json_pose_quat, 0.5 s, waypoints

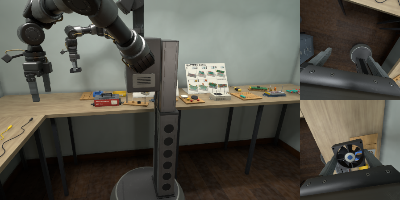R 513 -504 1073, -3 0 -100, 6 -100 0, 80. L 456 378 1139, 0 0 -100, 0 -100 0, 110. Base. Camera 171 1114 1356, -16 -93 -34, -99 16 0
{"right": {"position": [0.513, -0.504, 1.073], "rotation": [0.001, 0.999, 0.030, -0.014], "gripper": 0.080}, "left": {"position": [0.456, 0.378, 1.139], "rotation": [0.000, 1.000, 0.000, -0.001], "gripper": 0.110}, "base": [0.000, 0.000, 0.000]}

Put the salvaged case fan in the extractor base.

{"right": {"position": [0.448, -0.403, 1.153], "rotation": [-0.002, 0.993, 0.119, 0.000], "gripper": 0.067}, "left": {"position": [0.456, 0.378, 1.140], "rotation": [0.000, 1.000, 0.000, 0.000]}}
